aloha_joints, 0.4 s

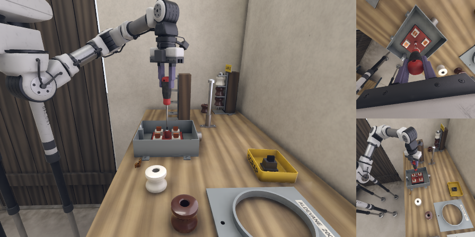R joints -63 114 74 105 62 98 -102, 681 35 237, -1 0 -100, 82 -58 -1, 31. Torso joints 609. Base. Camera 706 -598 330, 2 94 -33, 100 -2 1
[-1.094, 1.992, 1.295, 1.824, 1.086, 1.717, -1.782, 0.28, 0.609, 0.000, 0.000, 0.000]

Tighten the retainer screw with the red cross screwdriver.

[-1.063, 1.892, 1.236, 1.828, 1.155, 1.801, -1.240, 0.20, 0.608, 0.000, 0.000, 0.000]
